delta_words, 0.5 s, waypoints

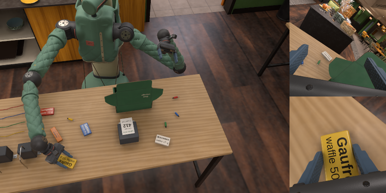R -402 1405 523, 61 77 -20, -31 0 -95, 57. L 197 1122 1103, 13 10 -99, -89 -43 -16, 110. Base. Camera 1423, 3 81 58, 100 -4 0

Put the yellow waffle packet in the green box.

R right 5 up 61 away 36 cw 7 tipleft 1 close 2 L away 1 tipaway 0 B500501500
